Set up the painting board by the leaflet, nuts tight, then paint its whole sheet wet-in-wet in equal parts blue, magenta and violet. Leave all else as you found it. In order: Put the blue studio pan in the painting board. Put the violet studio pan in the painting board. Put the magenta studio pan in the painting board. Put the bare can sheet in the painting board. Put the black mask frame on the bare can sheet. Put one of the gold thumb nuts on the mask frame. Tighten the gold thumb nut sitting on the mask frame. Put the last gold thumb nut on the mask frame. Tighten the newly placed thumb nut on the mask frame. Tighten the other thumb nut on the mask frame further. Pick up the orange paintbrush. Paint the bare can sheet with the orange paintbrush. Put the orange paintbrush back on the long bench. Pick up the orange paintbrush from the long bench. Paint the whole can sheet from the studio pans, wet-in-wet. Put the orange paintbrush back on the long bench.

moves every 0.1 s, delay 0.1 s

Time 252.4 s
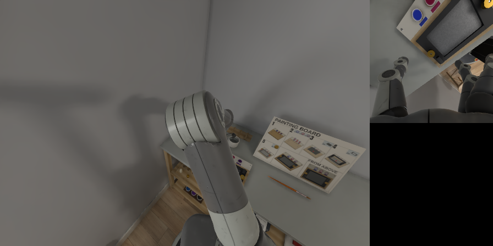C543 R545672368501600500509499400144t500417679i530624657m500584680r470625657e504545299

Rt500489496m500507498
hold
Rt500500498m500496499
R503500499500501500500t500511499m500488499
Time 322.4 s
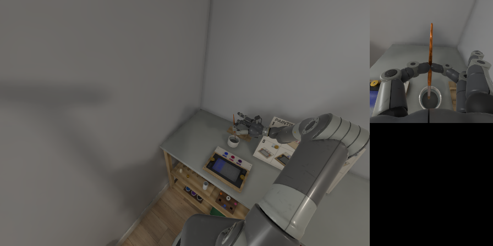C543 R583653406423527558560500580000t500485658i530601674m500508660r470595676e598564305

R483502451500493501500e498484483
R484507454500493501500
R487511461499494500500
R490516471499495500500
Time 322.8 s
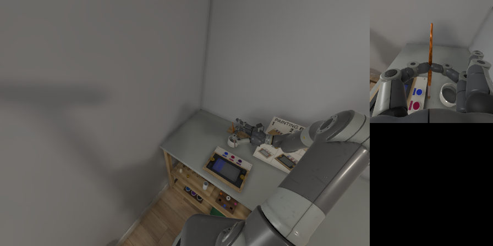C543 R577653388419527553554499584000t500485658i530601674m500508660r470595676e598559299

R494518482
R497516491500498501500
R499510496
R499505499500499500500
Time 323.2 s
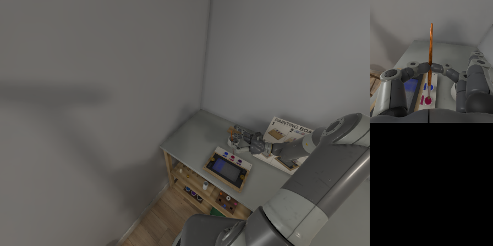C543 R573661379417527549551500586000t500485658i530601674m500508660r470595676e601561298

hold
hold
hold
R501502500
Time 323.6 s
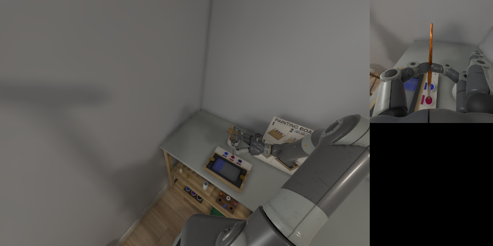C543 R573661379417527548550500586000t500485658i530601674m500508660r470595676e601561298

R501505500
R500506500
R500506500
R500505500
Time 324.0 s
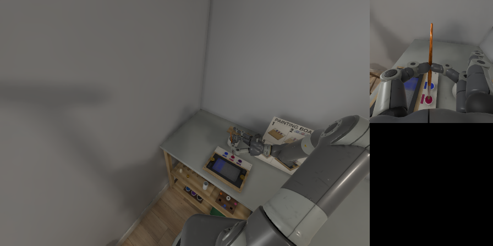C543 R573663379417527548550500587000t500485658i530601674m500508660r470595676e602562299

R500504500
R500502500
hold
hold
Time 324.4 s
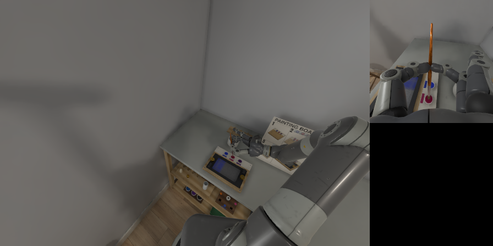C543 R574665379417527548550500587000t500485658i530601674m500508660r470595676e602564299

R501500502
R502500503
R501500502
hold
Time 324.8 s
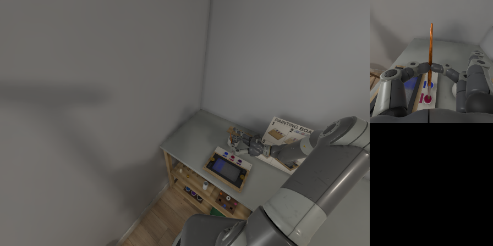C543 R574665380417527548550500587000t500485658i530601674m500508660r470595676e603564300

R498500498
R497500496
R498500495
R498500496
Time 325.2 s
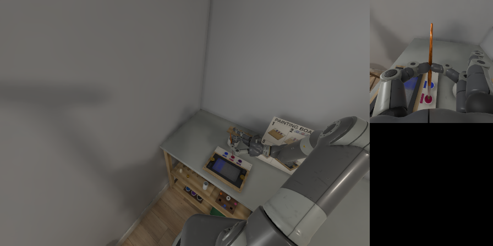C543 R573665379417527548550500586000t500485658i530601674m500508660r470595676e602564299

hold
R500500501
R502500503
R503500504
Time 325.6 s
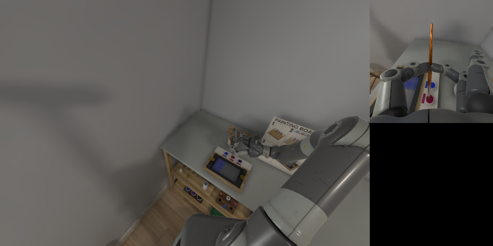C543 R573665379417527548550500586000t500485658i530601674m500508660r470595676e602564299

R503500504
R502500503
R500500501
R499500499
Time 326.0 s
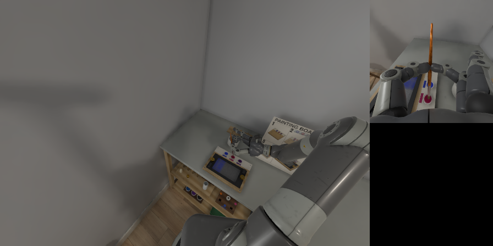C543 R574665380417527548550500587000t500485658i530601674m500508660r470595676e603564300

R498500497
R497500496
R497500496
R499500497
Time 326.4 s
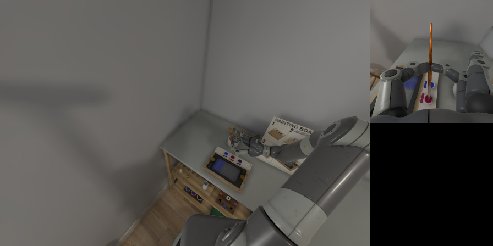C543 R573665379417527548550500586000t500485658i530601674m500508660r470595676e602564299

hold
R501500501
R502500504
R502500505
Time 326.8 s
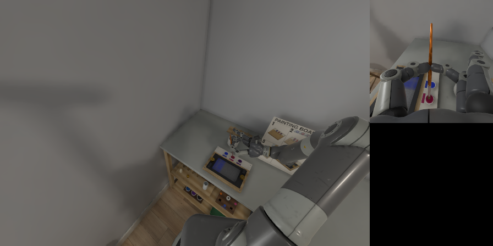C543 R573665379417527548550500586000t500485658i530601674m500508660r470595676e603564299

R502500504
R501500502
R500500500
R499500498
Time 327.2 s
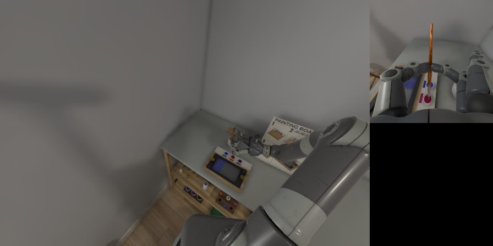C543 R574665380417527548550500587000t500485658i530601674m500508660r470595676e603564300

R498500496
R497500495
R498500496
R499500498
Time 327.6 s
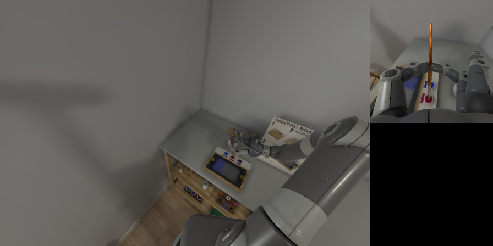C543 R573665379417527548550500586000t500485658i530601674m500508660r470595676e603564299

R500500500
R502500503
R503500504
R502500504
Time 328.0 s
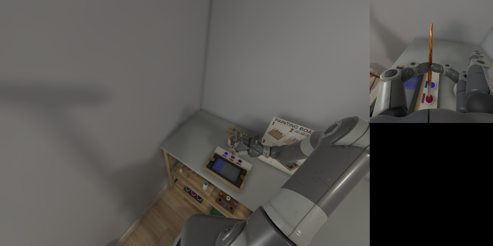C543 R573665379417527548550500586000t500485658i530601674m500508660r470595676e603564299

R501500503
R501500502
R500500499
R498500497
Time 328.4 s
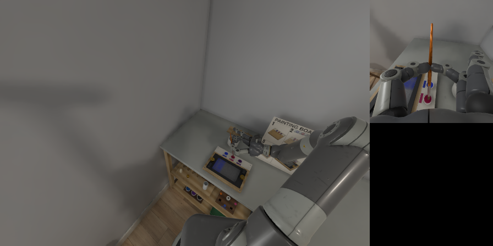C543 R574665380417527548550500587000t500485658i530601674m500508660r470595676e603564300

R497501496
R497501496
R499500497
hold
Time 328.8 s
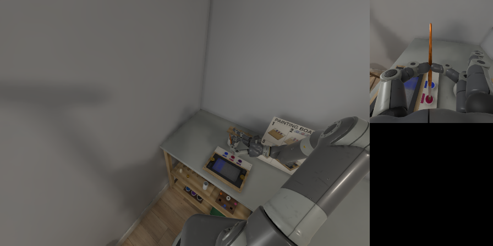C543 R573665378417527548550500586001t500485658i530601674m500508660r470595676e603564299

R501500501
R502499503
R501493501
R498486496
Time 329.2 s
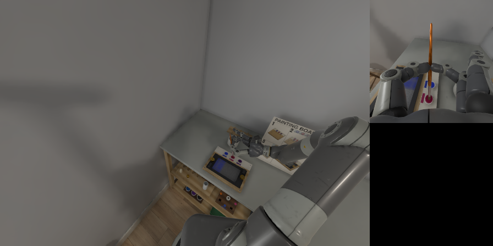C543 R574665379417527548550500587000t500485658i530601674m500508660r470595676e603564299

R492488480
R487495466
R487501466
R489505474
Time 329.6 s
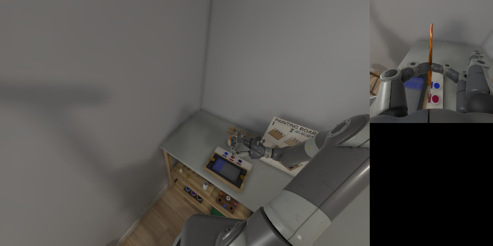C543 R570661369417527549551500586000t500485658i530601674m500508660r470595676e600556293

R494508486
R498509495
R500506499
hold
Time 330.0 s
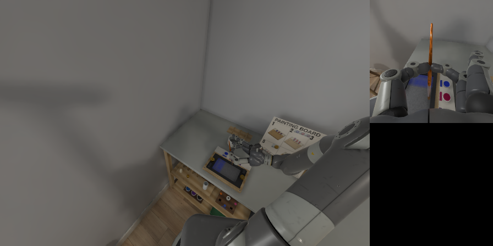C543 R567664364417527549550500586000t500485658i530601674m500508660r470595676e601558292

R500500500
hold
R500499500
R501494502
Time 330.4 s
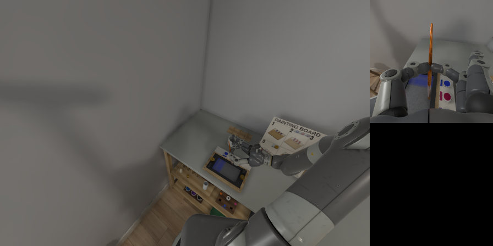C543 R567664364417527548550500586000t500485658i530601674m500508660r470595676e601558292

R502490506
R506492518
R510496529
R511499529500499501500
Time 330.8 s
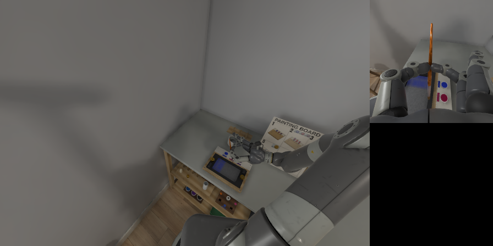C543 R569661368417527548550500586000t500485658i530601674m500508660r470595676e600557293

R509500524
R506500516
R503500510501501500500
hold
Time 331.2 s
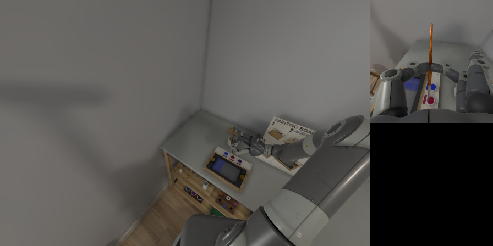C543 R573661378416526547549501587000t500485658i530601674m500508660r470595676e602561298

R501500501
hold
hold
R500502499
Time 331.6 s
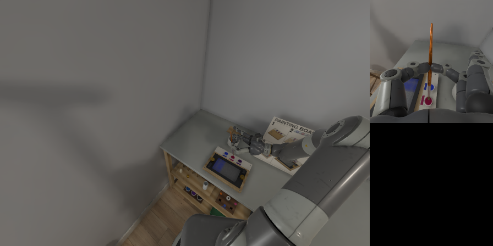C543 R573661379416526548550500587000t500485658i530601674m500508660r470595676e602562298

R500505499
R500507499
R500506500
R500505500
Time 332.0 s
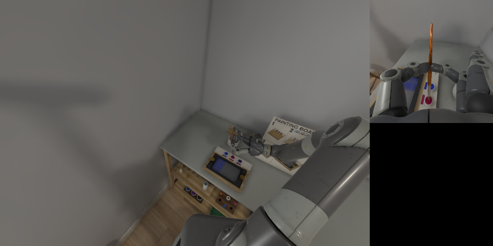C543 R573663379416526548550500587000t500485658i530601674m500508660r470595676e603563298

R499504500
hold
hold
R500500500
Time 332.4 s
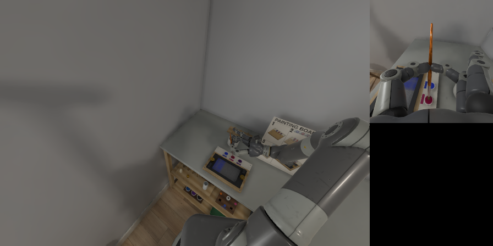C543 R573665379416526548550500587000t500485658i530601674m500508660r470595676e603564299

hold
hold
hold
R500501500
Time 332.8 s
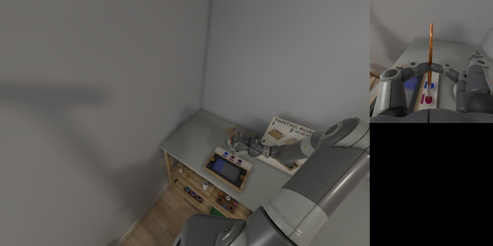C543 R573665379416526548550500587000t500485658i530601674m500508660r470595676e603564299

hold
hold
R501501501
R502501503
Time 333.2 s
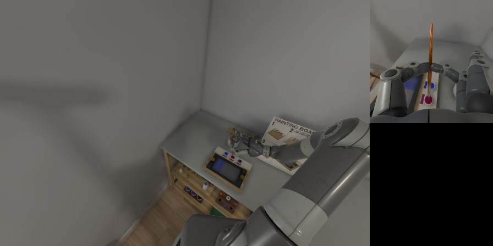C543 R573665379416526548550500587000t500485658i530601674m500508660r470595676e603564299

hold
hold
R500501498
R499501496
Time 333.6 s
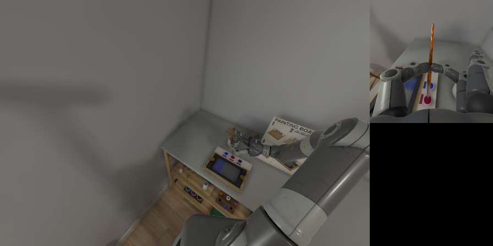C543 R574665380416526548550500587000t500485658i530601674m500508660r470595676e604565300

R498501495
R498501495
hold
R501501500
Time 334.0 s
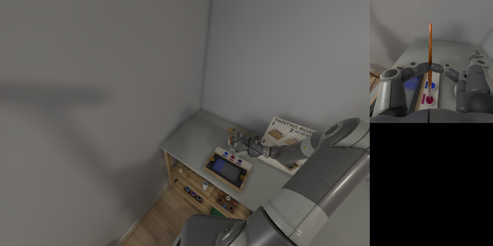C543 R573665378416526548550500587000t500485658i530601674m500508660r470595676e603564299

R502501503
R502502504
R502502504
R503501503
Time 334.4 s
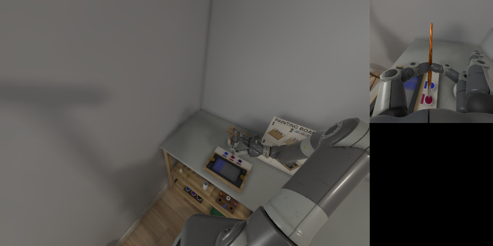C543 R573665379416526548550500587000t500485658i530601674m500508660r470595676e604565300

R502501501
R500501499
R499501497
R498501495
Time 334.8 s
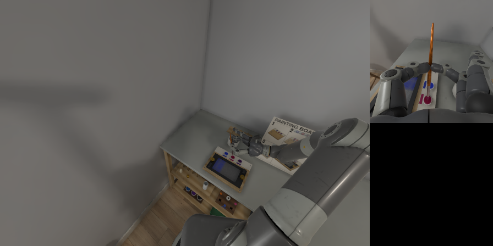C543 R573665380416526548550500587000t500485658i530601674m500508660r470595676e604565299

R498501495
R499501496e498499502
R500501499
R501501501
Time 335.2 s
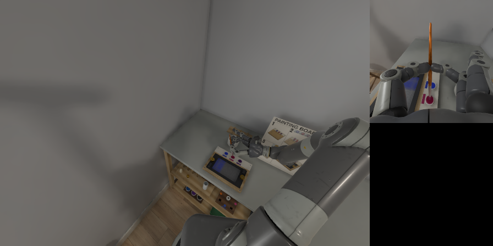C543 R573665378416526548550500587001t500485658i530601674m500508660r470595676e603564299

R502501503
R503501504
R503502504
R502502503
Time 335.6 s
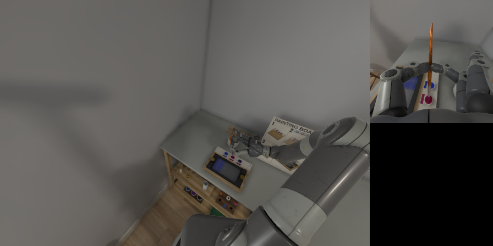C543 R573665379416526548550500587000t500485658i530601674m500508660r470595676e603565300

R500501500
R499501498
R499501496t500506497m500492496r500499500
R498501495
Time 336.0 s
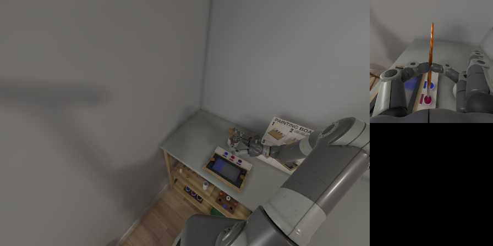C543 R573666379416526548550500587000t500485658i530601674m500508660r470595676e603565300

R498501496
R499501497
R501501500
R502501502
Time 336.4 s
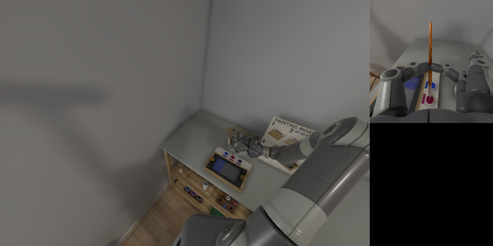C543 R573666378416526548550500587000t500485658i530601674m500508661r470594676e603564300

R502501504
R503501504
R502501503
hold
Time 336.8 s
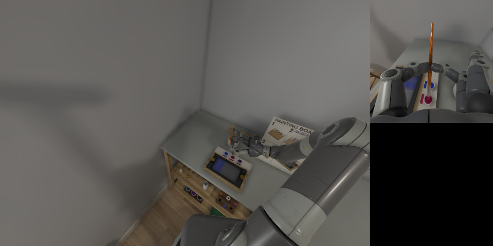C543 R574666379416526548550500587000t500485658i530601674m500508661r470594676e603565300

R500502499
R499501497
R499501496
R498501495
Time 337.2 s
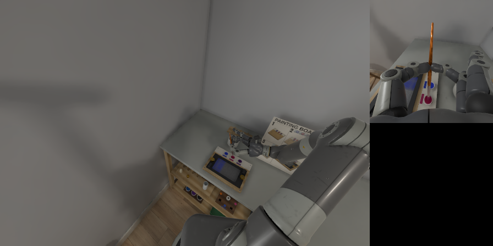C543 R573666379416526548550500587000t500485658i530601674m500508661r470594676e603565300

hold
hold
R501502502
R502500503
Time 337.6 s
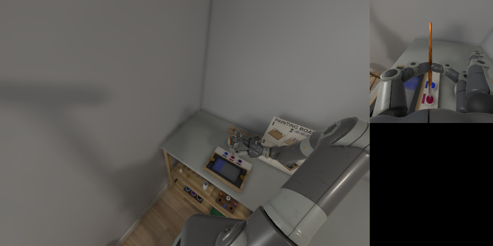C543 R573666378416526548550500587000t500485658i530601674m500509661r470594676e603564300

R502493501
R499486496
R492488480
R487494467
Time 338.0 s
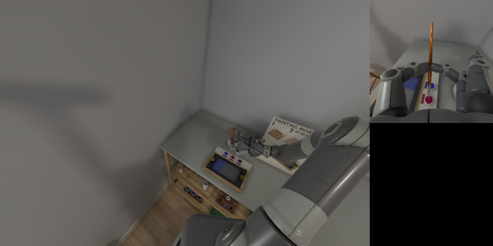C543 R573663378416526548550500587000t500485658i530601674m500508661r470594676e602562298

R487501466
R489505473
R494508485
R498509495
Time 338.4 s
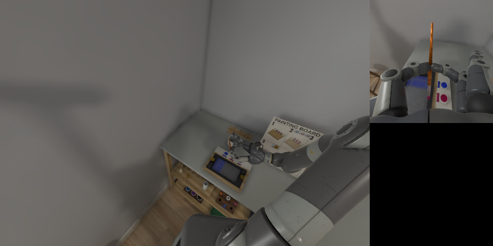C543 R567663364417526549550500586000t500485658i530601674m500508661r470594676e601557292

R500506499
R500502500
hold
hold
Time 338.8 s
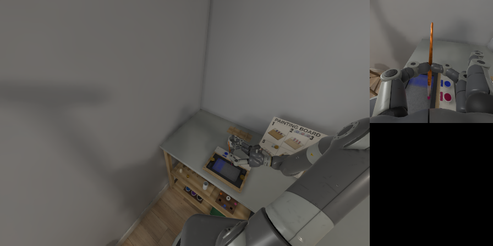C543 R567665363416526548550500587000t500485658i530601674m500508661r470594676e602558293

R500505501
R499509502
R498508502
R496505499
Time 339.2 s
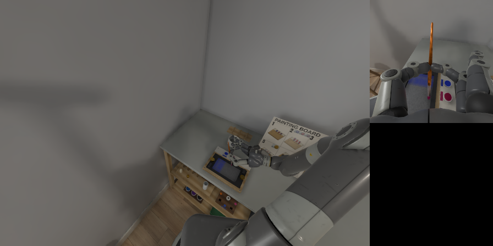C543 R567667364416526548550500587000t500485658i530601674m500508661r470594676e603560294

R486503484
R475502468
R469500459
R469500460
